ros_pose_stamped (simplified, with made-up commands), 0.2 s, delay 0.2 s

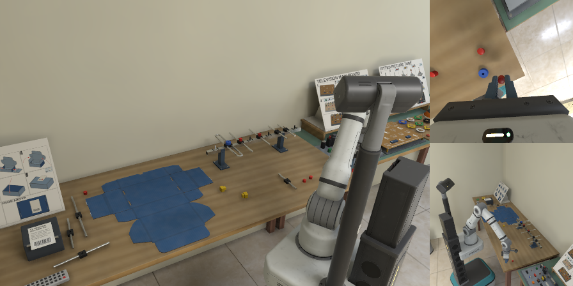R 166 -499 56, 0 0 -100, -67 -74 0, 15. Base. Camera -329 1009 1003, 58 -65 -49, -74 -68 2
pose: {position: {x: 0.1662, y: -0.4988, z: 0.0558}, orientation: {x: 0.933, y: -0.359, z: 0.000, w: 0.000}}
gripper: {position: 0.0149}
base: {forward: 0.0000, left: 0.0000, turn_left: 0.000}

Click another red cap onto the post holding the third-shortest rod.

pose: {position: {x: 0.2582, y: -0.4924, z: 0.1026}, orientation: {x: 0.935, y: -0.355, z: 0.001, w: -0.003}}
gripper: {position: 0.0070}
